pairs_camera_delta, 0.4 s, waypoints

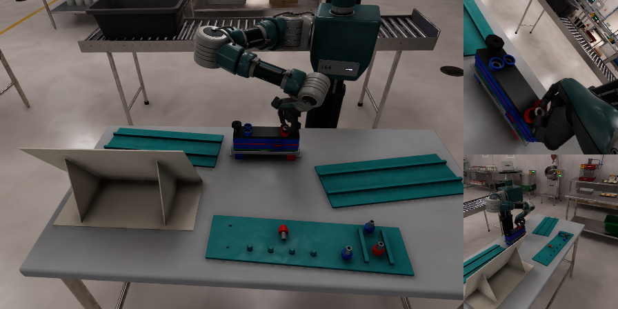R 183 -85 1049, 5 76 65, -33 -60 73, 6, tips 18 31 107, 18 60 108, 7 44 68, -10 40 60, -21 39 55. Base. Camera 751, -4 -75 -66

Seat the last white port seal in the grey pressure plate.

position x=-4 y=+5 z=-7 grip=-6 thumb thumb_x=+0 thumb_y=+3 thumb_z=-2 index index_x=+1 index_y=-5 index_z=-2 middle middle_x=+0 middle_y=+0 middle_z=-4 ring ring_x=+0 ring_y=+1 ring_z=-3 little little_x=+0 little_y=+1 little_z=-2
